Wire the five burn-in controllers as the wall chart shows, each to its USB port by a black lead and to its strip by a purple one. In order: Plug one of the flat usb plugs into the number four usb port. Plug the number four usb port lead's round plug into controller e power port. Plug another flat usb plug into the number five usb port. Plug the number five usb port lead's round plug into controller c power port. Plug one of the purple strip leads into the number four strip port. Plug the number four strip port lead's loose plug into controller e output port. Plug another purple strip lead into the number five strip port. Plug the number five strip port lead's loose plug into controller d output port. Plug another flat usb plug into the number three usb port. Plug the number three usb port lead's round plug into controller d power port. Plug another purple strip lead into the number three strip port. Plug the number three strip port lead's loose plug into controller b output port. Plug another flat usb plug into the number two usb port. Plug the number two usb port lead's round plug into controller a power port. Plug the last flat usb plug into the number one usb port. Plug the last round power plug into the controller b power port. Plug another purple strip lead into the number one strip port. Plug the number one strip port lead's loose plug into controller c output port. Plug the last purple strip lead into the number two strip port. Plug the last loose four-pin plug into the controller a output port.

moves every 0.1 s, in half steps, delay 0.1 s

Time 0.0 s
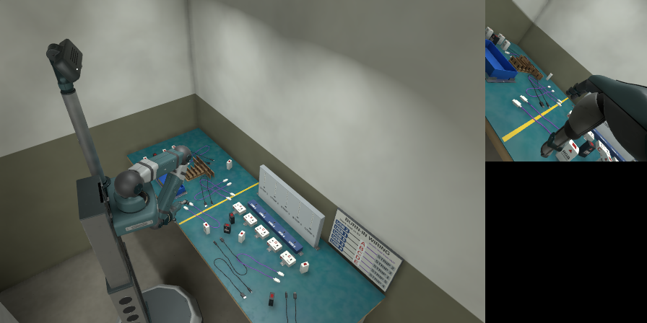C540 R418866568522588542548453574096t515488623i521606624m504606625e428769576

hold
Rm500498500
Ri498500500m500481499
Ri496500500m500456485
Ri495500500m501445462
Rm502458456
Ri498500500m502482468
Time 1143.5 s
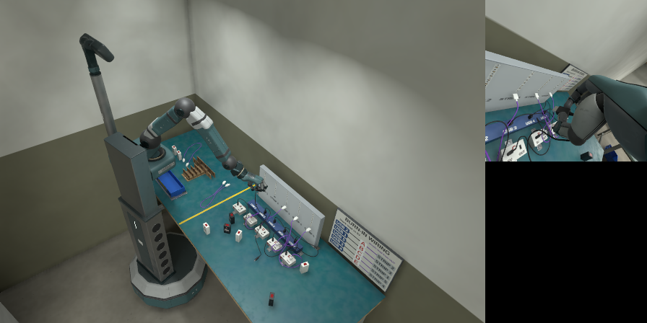C540 R527826570528596491588471464005t519532607i518558609m506546562e431716603

R494440475524526488500
R495436483524524488500
R495434491524522488500
R497432495526522488500
R496430497526522488500
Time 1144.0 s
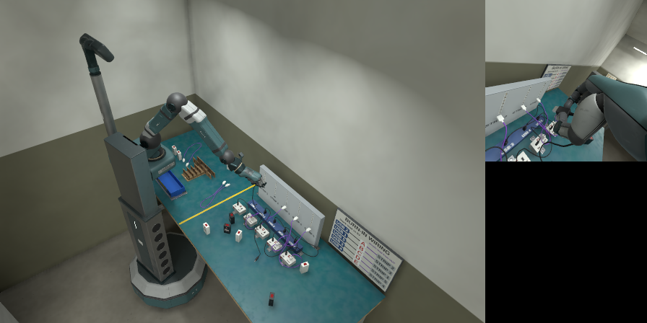C540 R526809566538592505574473439005t519532607i518558609m506546562e422709604

R498430498527522486500
R498430498527522486500
R499430496527522486500t500514493i503486491
R496430497526522488500
R496432497526522488500
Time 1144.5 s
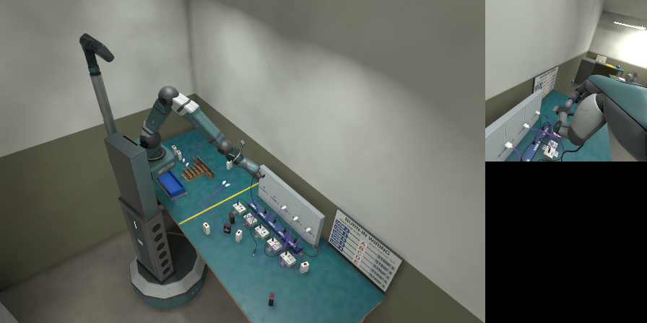C540 R526792566550585517559481422005t519532607i518558609m506546562e415704607

R496432497527520486500
R498430498527520486500
R498430500525520486500
R498430500522518487500
R498430500518514491500
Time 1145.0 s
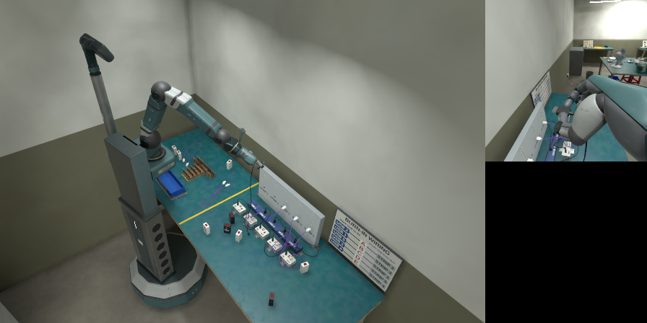C540 R526772566566571526540496408005t518533607i519559609m506546562e405700612

R500428500511508494500
R500428498507506497500
R499430494
R496434487500504500500
R493448468500506500500
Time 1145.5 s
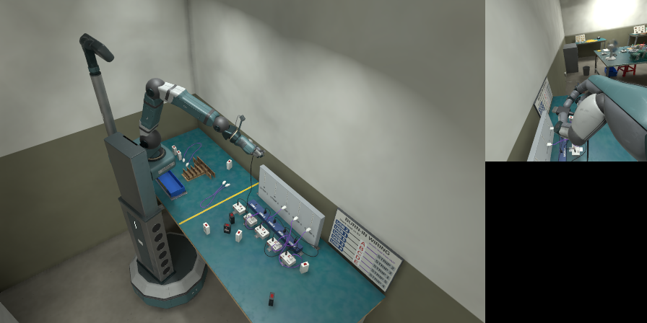C540 R526753565570566527533503406005t518533607i519559609m506546562e399698614

R488462447500510500500
R480478424500514500500
R473490406500516500500
R466496397500518500500
R461498394500520500500
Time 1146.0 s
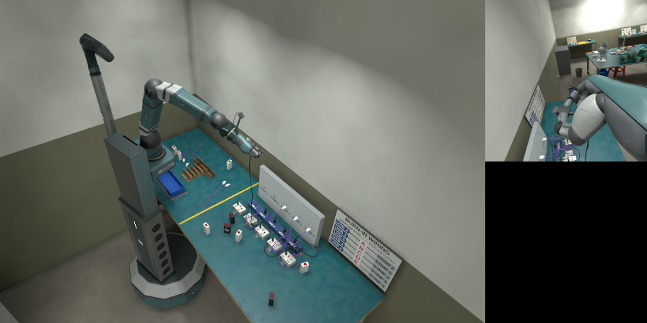C540 R521746547573566519523503403005t518533607i519559609m506546562e400698610

R456498395500520500500t502516491i503483489
R452498397498520500500t502519488i503481486m500499501
R450498398498518500500t503522486i505478484
R446498400500518500500t503524484i506477482
R448498410500518500500t503527482i506475480
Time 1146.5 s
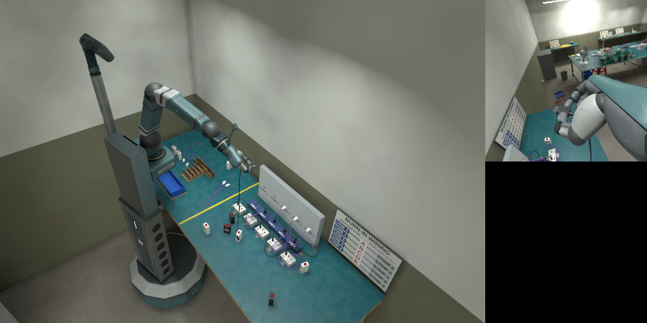C540 R510745521575566506506503400004t519533607i518559609m506545563e401700603

R452498425500514500500t503528480i507474478
R464498445498510500500
R475500466500506500500t502525483i506476481m500501499
R487500482500504500500t502521487i505479485m500501498
Rt501517490i504482488
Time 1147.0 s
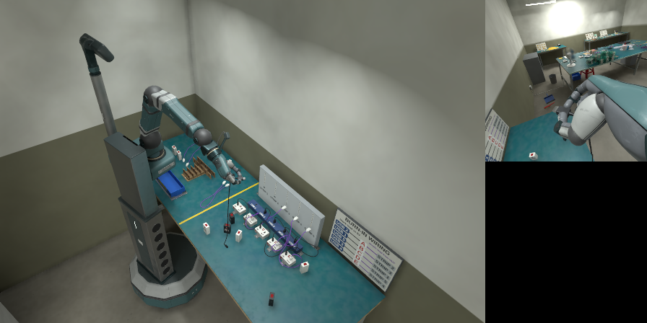C540 R501745506575566499496503400004t519533607i518559609m506545562e401701600

Rt500513492i503485491
hold
hold
Rm500500501
B500500501
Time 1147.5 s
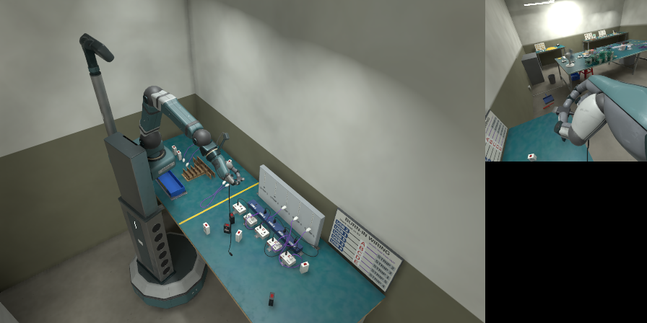C540 R500745506575566498495503400005t518533607i520559609m506546561e400701600

B499500509
B497500522
B495500538
R500500502 B493500551
B492500562
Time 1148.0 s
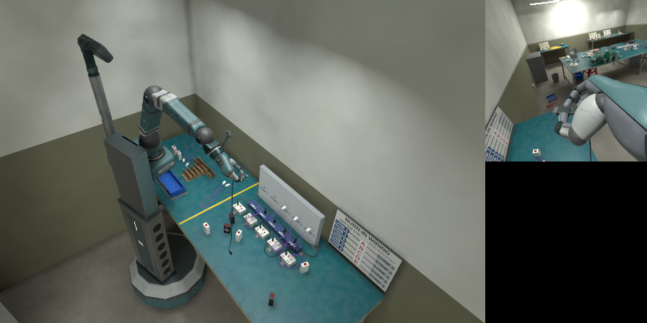C540 R507745515575566504503503400005t518533607i520559609m506546562e400701602

B491499570
B490499575
R502500500 B490499576
B491499573
B491499568
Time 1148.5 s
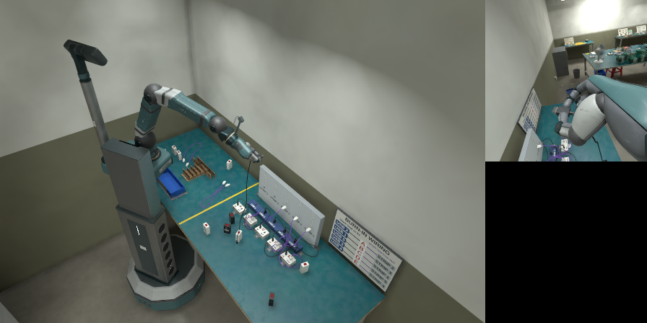C540 R525745550571566523529503404004t518533607i520559609m506546562e399701606

B492499559
R498498500 B494500548
B496500535
R500500500 B497500520
B499500505
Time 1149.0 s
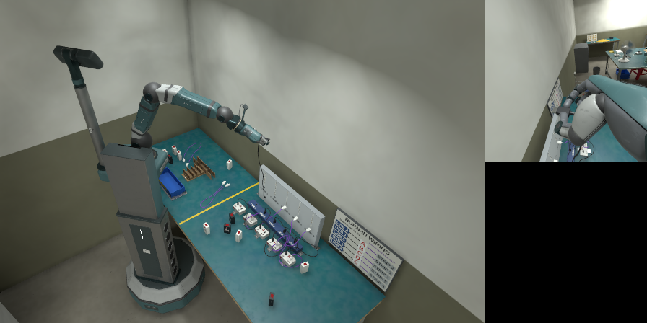C540 R532745577566566536546503411004t518533607i520559609m506546562e398701609

R501500496t502513493i502485490m500499501 B503500489
B506500476
R500500502 B509500463
B512499452
R498500498 B515499442
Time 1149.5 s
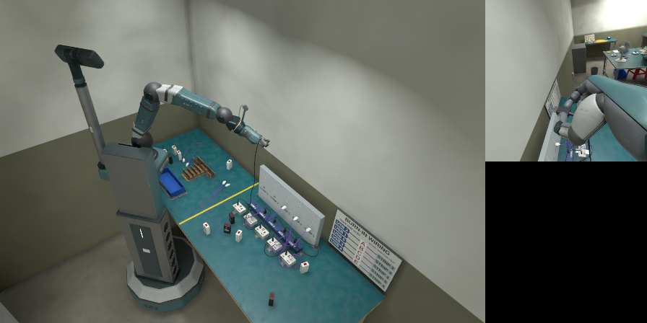C540 R530745569568566532540503409004t519533607i518559609m506545563e399701609

B517499434
R500500500 B518499428
B519498423
B520498421
B520498421
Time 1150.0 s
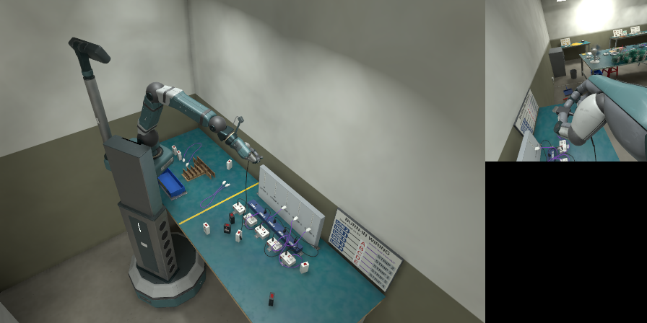C540 R518745534574566512514503401004t519532607i518559609m506545563e402701608

R500498500500500500500 B519498425
B518499429
R498500498 B517499436
B514499443
B511499453
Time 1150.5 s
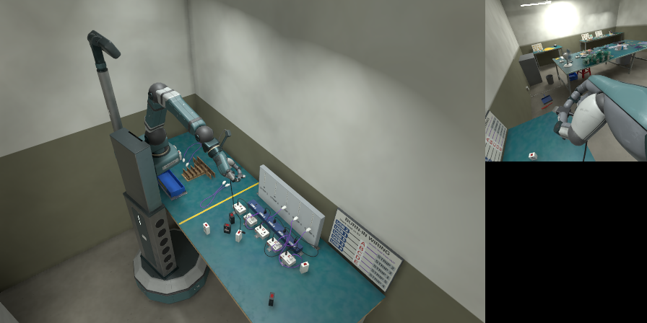C540 R498745506575566492488503401004t519532607i518559609m506545563e405701607

R500500500 B508499465
B506499478
R500500502
R502500502
hold
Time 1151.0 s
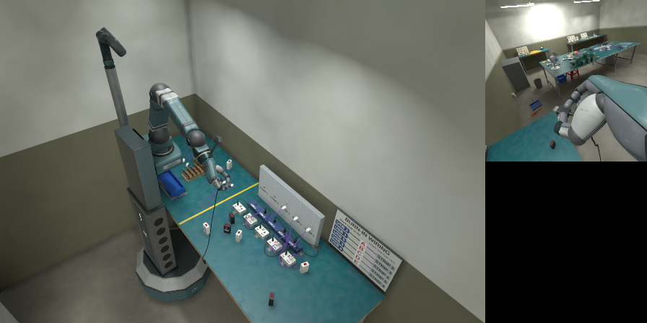C540 R489745498574566486479503402004t519532607i518559609m506545563e406701607

hold
hold
hold
B500500500
hold
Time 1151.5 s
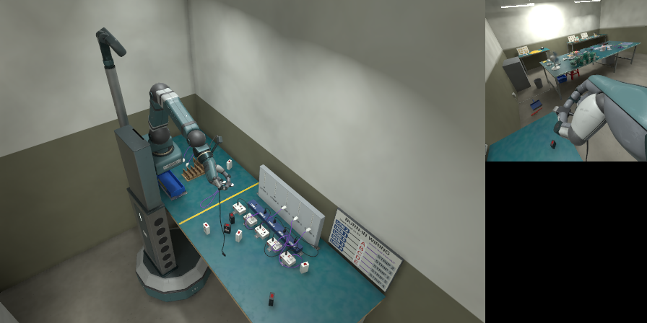C540 R490745498574566486479503402004t519532607i518559609m506545563e406701607

hold
hold
hold
hold
hold
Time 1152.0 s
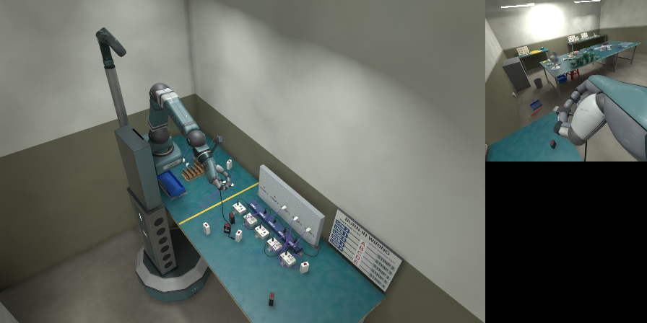C540 R490745498574566486479503402004t519532607i518559609m506545563e406701607

hold
hold
hold
hold
R502500500
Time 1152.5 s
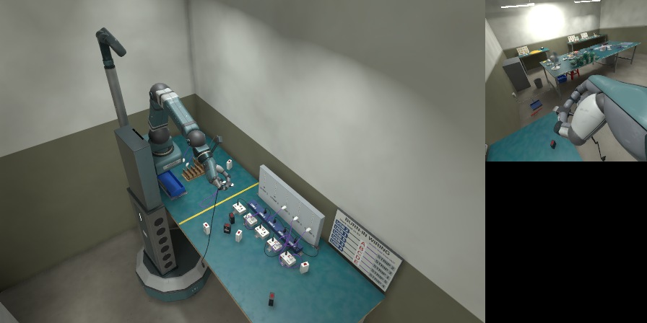C540 R490745498574566486479503402004t519532607i518559609m506545563e406701607

R512502500500498500500t500514492
R525506498500496500500
R545514495500494502500
R564520494500490502500
R570524495498490502500
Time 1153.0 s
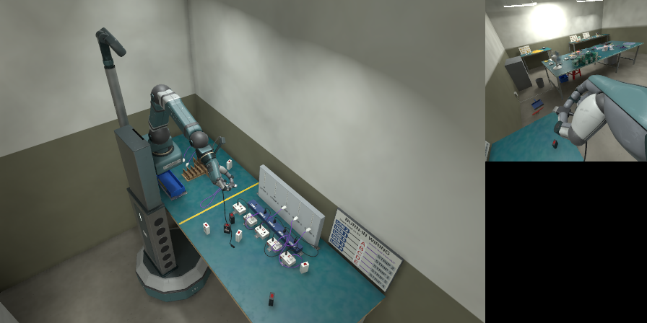C540 R496747497574567489483503402004t518533607i518559609m506545563e411704603

R563526496498492500500t501516490i504483488
R543526499t501519488i505480486
R524526502500496500500t500516491i503483489m500501499
R510526502t500514492i503485490
R504528503
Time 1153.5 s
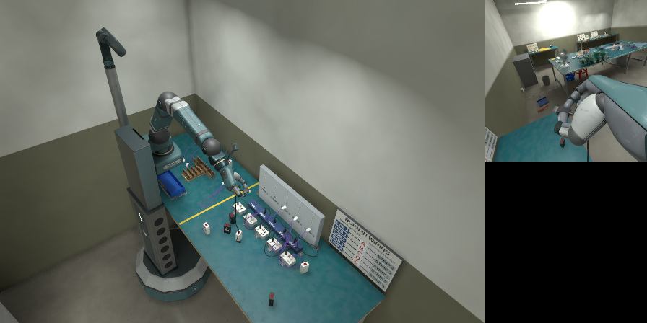C540 R508754497574567493488502401004t518533607i519559609m506545562e417708598

R500538502t501513493
R500548502
R501564504
R502578511
R505590519500498500500
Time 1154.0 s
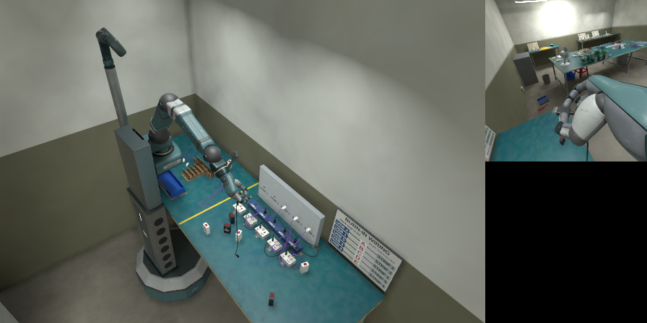C540 R509767498574567493489502401004t517533606i520558609m506546562e418709597

R510594526498496502500
R516588539497490504500
R524574553495486507500
R531554568490480511500
R536538579488474514500
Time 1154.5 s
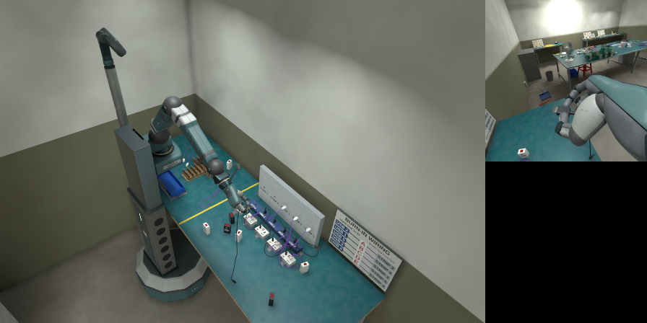C540 R512787506572569496495499400004t517533606i520558609m506546562e422712595

R538528587487472516500
R538526591487470516500
R537524595485470516500t503514492i501484490m500499501
R533524595485470516500
R529524594486470514500
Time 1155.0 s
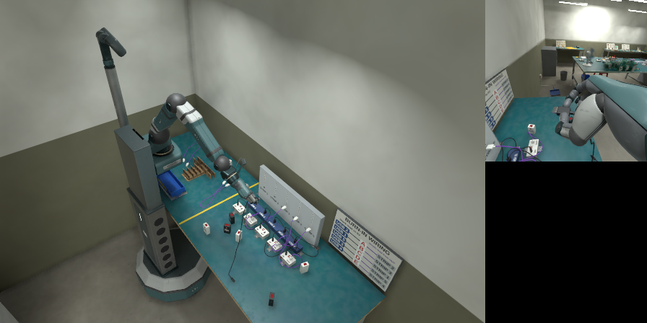C540 R521797530561579504524487404004t517533606i520558609m506545562e426710603

R527526594486470514500
R525526593484470514500t503513493i502485491
R521526595484470514500
R517526594484470514500
R515524594484470512500
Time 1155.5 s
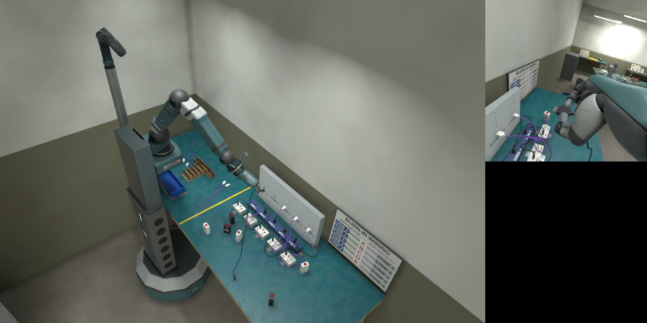C540 R527804554548587507551478417004t518533607i520559609m506545563e428708609

R513524593484470512500
R509526593484468512500t503515492i502484490
R505526590482468511500
R502528585482470509500
R501530577482470509500t501515491
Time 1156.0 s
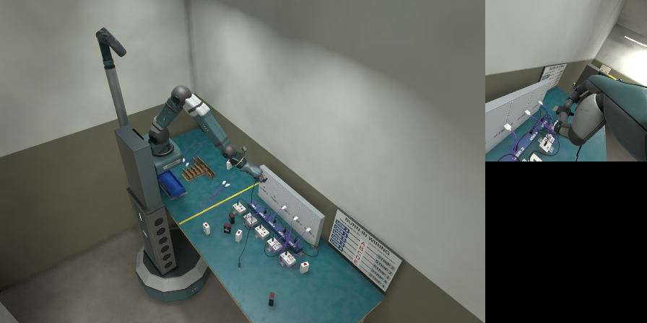C540 R528811577537593504574473438004t519533607i518558609m506545563e430708616

R503534565480472511500t501514492i503486491
R503538553478472511500
R503540545478472509500
R503540541478474509500
R502542539478474509500
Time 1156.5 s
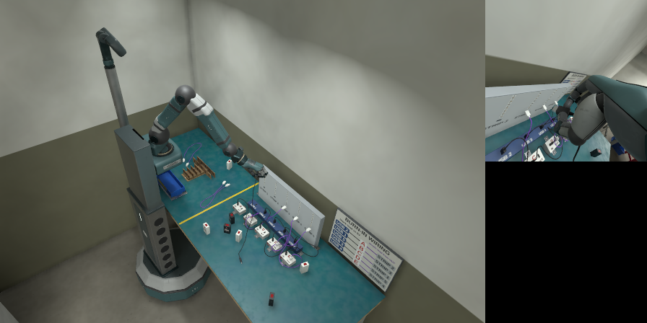C540 R529821591529595494589471465004t519533607i519559609m506545563e435710619

R502542539476472508500
R500542538476472508500
R500542536476474508500
R500542536478474509500
R500542536476472508500
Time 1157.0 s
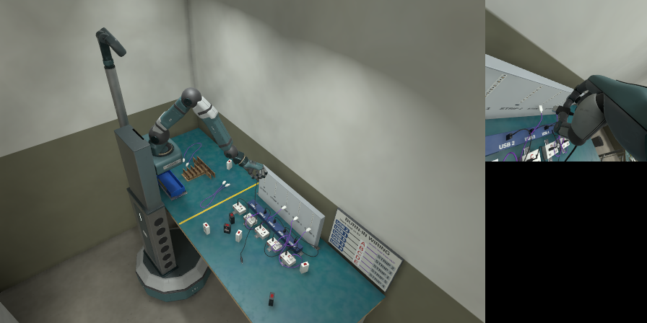C540 R528832600525595480596474494004t519533607i519559609m506545563e442715621

R498542536477472506500
R496544536477474506500
R498544536477472506500
R499548530477472506500
R498554526477474504500
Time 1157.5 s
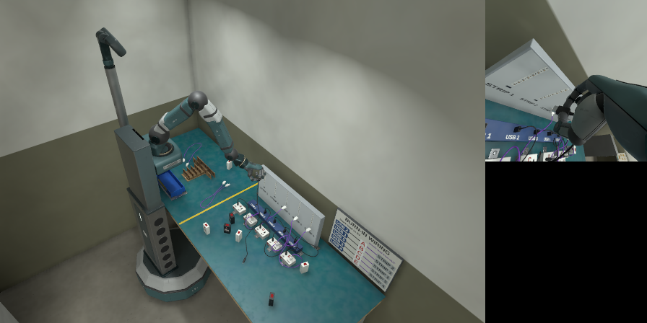C540 R528843608525590465596482523004t519533607i519559609m506545563e450721623

R497562520475474504500
R498570514473474504500
R498574510473474504500
R497576508473476504500
R497574506475478502500
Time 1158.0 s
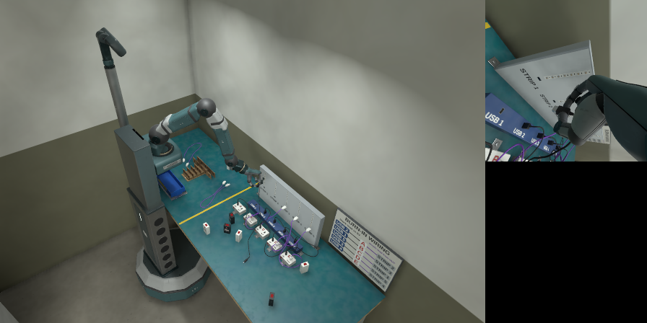C540 R528860611531581451588494547004t519533607i519559609m506545563e460735624

R499572506480480501500
R501568504484486501500
R502564502490490500500
R502558502t500514492
R502552502
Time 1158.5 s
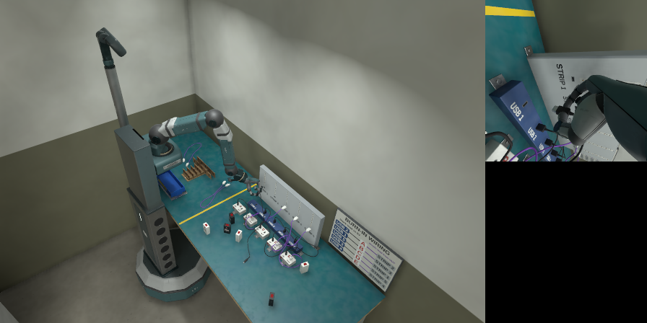C540 R528878612538574444581504559004t519533607i519559609m506545563e468751624

R500544500502500500500
R500538500
R500526500502502500500
R500518502
hold
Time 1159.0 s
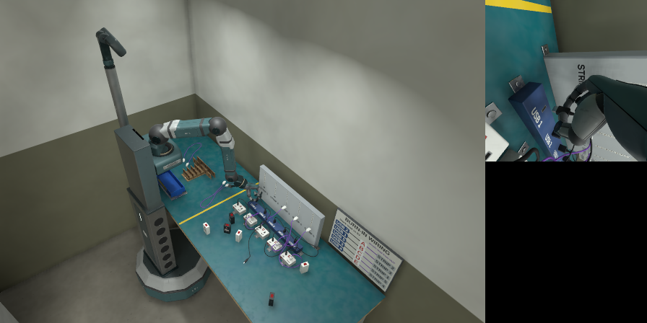C540 R528888612537574444581503558004t519533607i519559609m506545563e471759624

hold
hold
R496504499501500496500
R494508497501502494500
R492510497499502492500
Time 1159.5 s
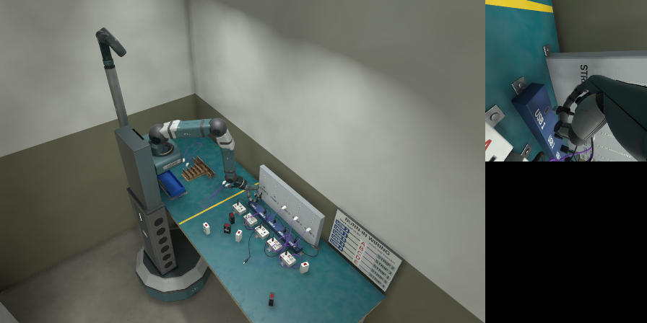C540 R528890612538574444582501557004t519533607i519559609m506545563e471761624

R490512496500502490500
R492512499
R496510499501500496500
R498508500
R498508498
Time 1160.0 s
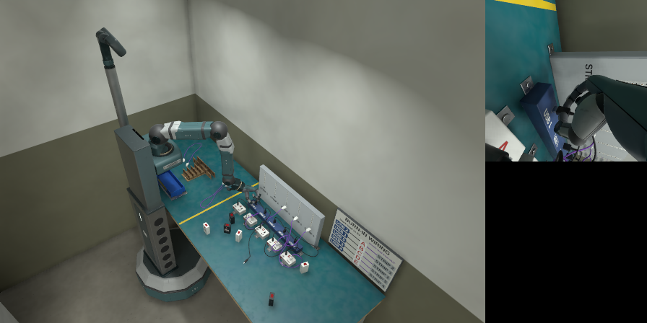C540 R526892611541572444582497557004t518533607i519559609m506545563e472765623

R500508498500500500500t501515492i502484490
R498512500t502518490i503481488
R498512500t503520488i503479486
R496514499t504522486i504477483
Rt505525484i505475481
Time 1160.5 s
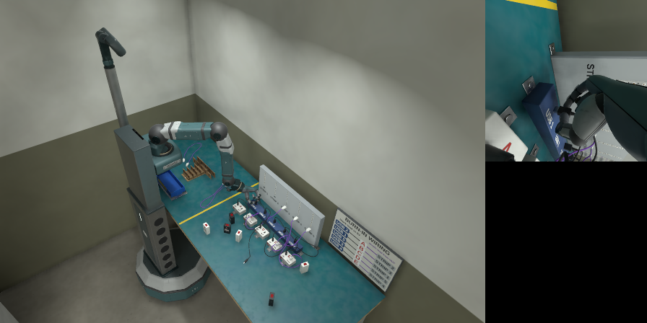C540 R527893611542571444582496557004t516533606i519559609m506545563e472766623

Rt506527481i506473478
R498510498
hold
hold
R498506500
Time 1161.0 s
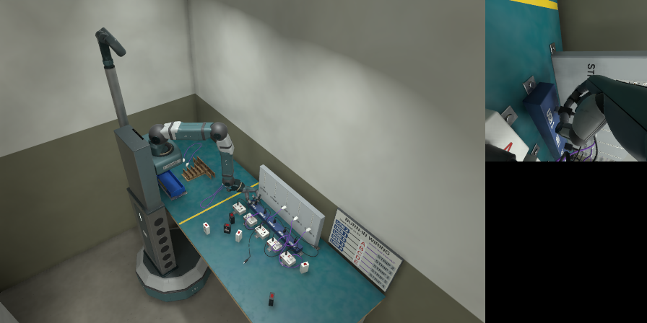C540 R527893611542571444582497557004t516533607i518559609m506545563e472766623

R498504502
R498506500
R498510500
R498512500
R496514499
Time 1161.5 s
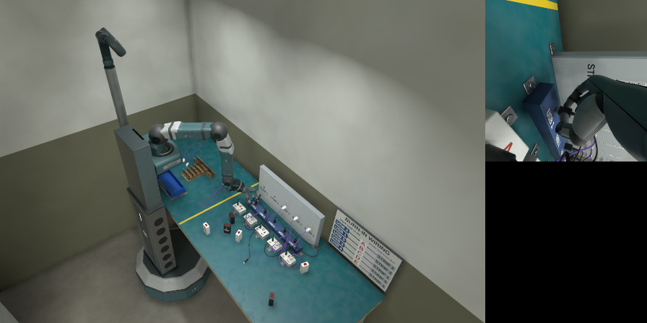C540 R526893611542571444582496557004t516533607i518559609m506545563e472766623

R496516499
R496518499
hold
hold
R496510499504502503500
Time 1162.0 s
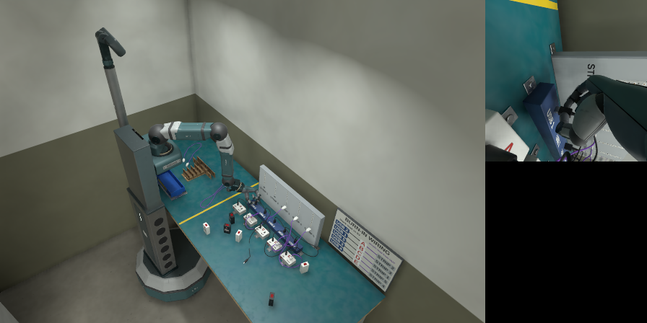C540 R526893611542571444582496557004t516533607i518560609m506545563e472767623

R498504498506504503500
R499504496508506501500
R499504496510508502500
R497506495508506501500
R497508495504504501500
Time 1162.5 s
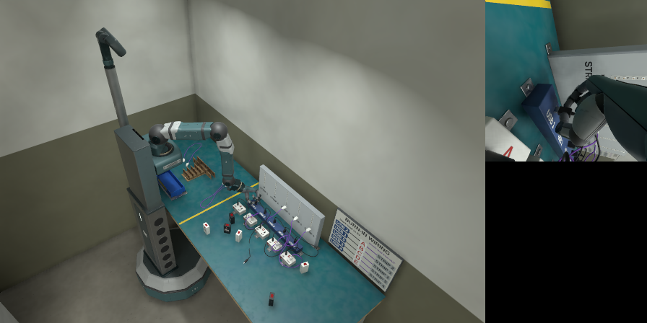C540 R526893611539575447585493552004t517533607i518559610m506545563e472765623

R496512497
R496514497
R496516497
R494518497
Rt505526481
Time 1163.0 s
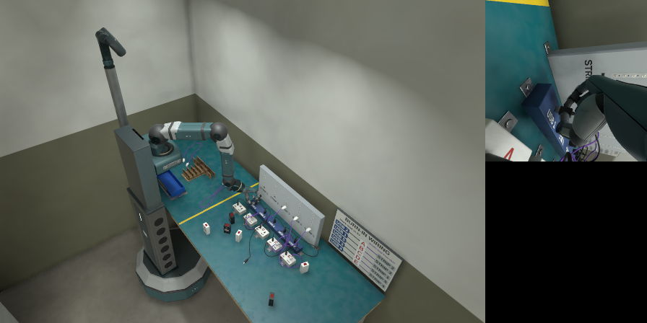C540 R527894610539575447586492551004t516534606i518560610m506545563e472766622

hold
hold
R494504501495496503500
R495498503491492503500
R497498504488490502500
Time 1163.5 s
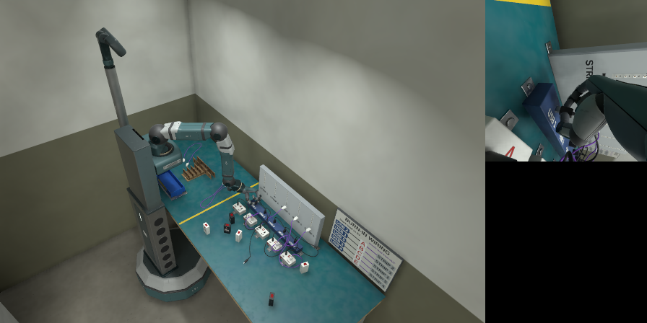C540 R526893610539574446584495553003t516534606i518560610m506545563e472766623

R499500504484488501500
R499502504484488501500t504523485i506474480m500501499
R499504504486490500500t504519488i505477484m500501498
R498506502492494501500t503515491i504481487
R498508500t503516490i504480486
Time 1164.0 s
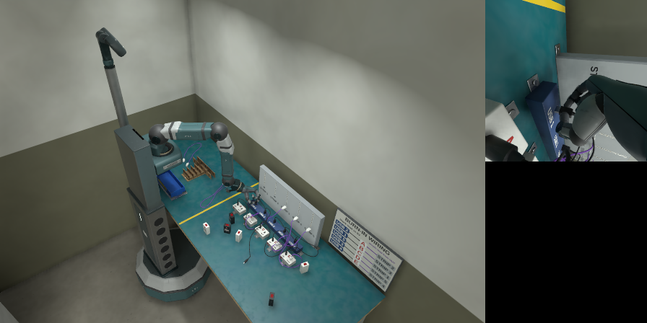C540 R526893611544568441579502561004t517534607i518560610m506546561e472767624

R498510500t503519488i505478484m500500501
R498512500500500500500t504522486i506476482
Rt504524484i506474479
Rt505526482i507472477
hold
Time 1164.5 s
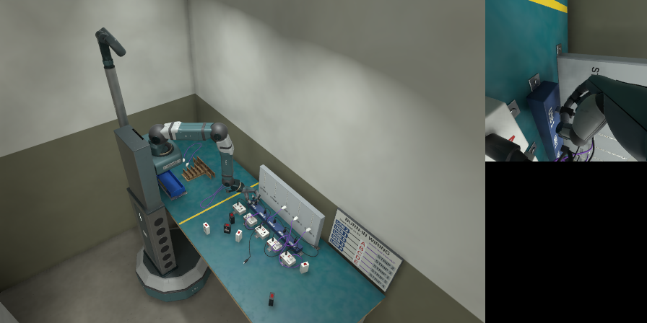C540 R526893611545567441579501561004t516534606i518560610m506546562e472767624

hold
hold
R498504500
R498498502
R500492502
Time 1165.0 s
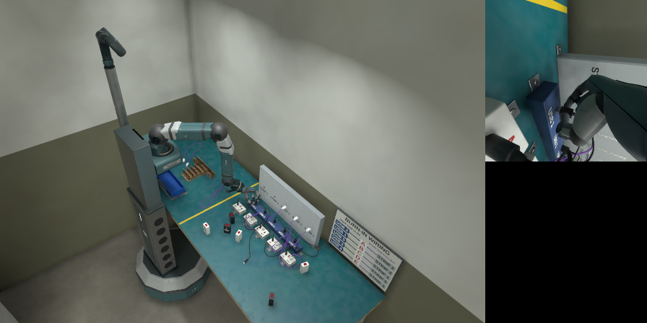C540 R526893611544568441579502561004t516534606i518560610m506546562e472767624

R502486500t505525483i506473478
R502484500t504521487i505476482m500500499
R502486500t504518489i504479485m500500498
R502492500t503514493i503483489
R502496500t503512494i503484490m500499500
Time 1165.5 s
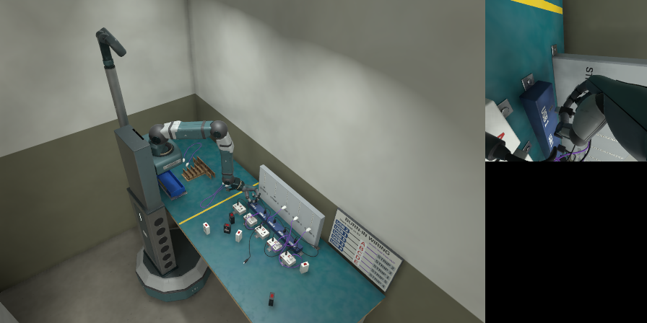C540 R527890611544568441579502561004t516533607i519559610m506546561e471763624

Rm500500501
hold
hold
hold
hold
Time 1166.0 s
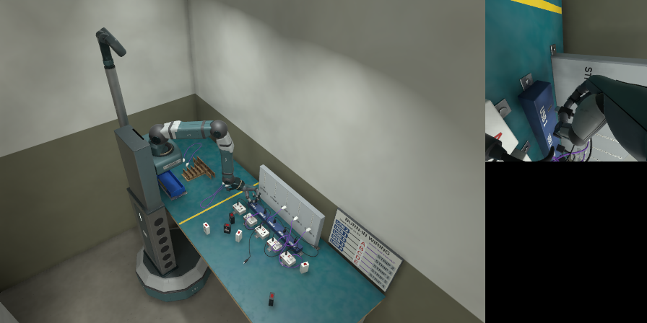C540 R527890611544568441579502561005t518533607i518559609m506546561e471763624

R500500500503502496500
R498500498505504493500
R499502496506506491500
R501502496506506491500
Rt501514492m500499501
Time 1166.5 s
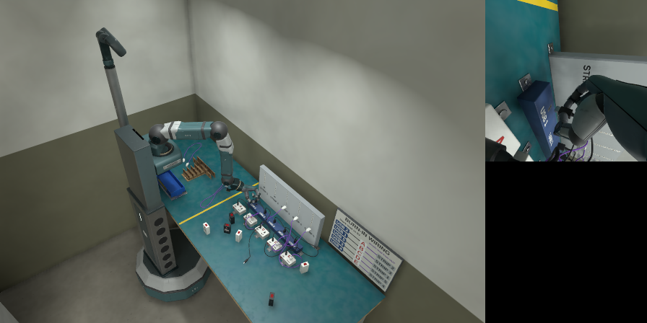C540 R527890611546567442581495558005t518533607i518559609m506546562e472765623

hold
hold
R500504500
R500508500498498500500
R500512500496498499500
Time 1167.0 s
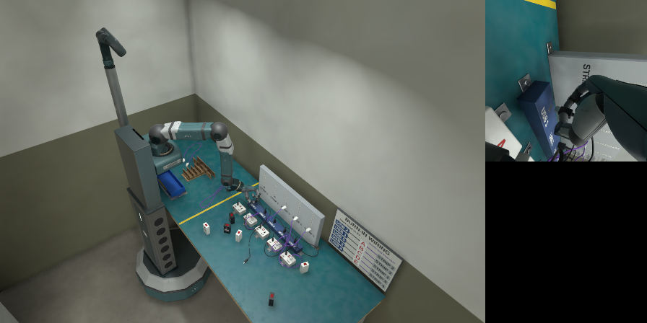C540 R527891611547567442581494558004t517533607i518559609m506545562e472767623

R500512500496498499500
R500510500
R500508500
R500508500
R500506500
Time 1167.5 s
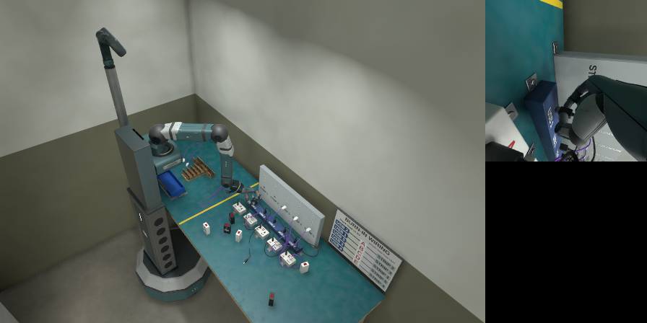C540 R527893611547566441580495559004t517533607i518559609m506545562e472769623

R498508500500500502500t501515492i504484489
R498510500t501518490i504481487
R496512499t502520488i505479485
Rt503523485i506477482
R496510497t504525484i506475480
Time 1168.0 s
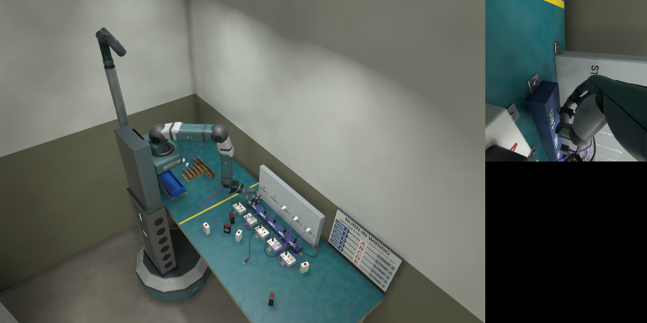C540 R527894611547566441580495559004t516533607i518559609m506545562e472770623

Rt505527481i507473477
Rt505527482
hold
R494508499
R494506499
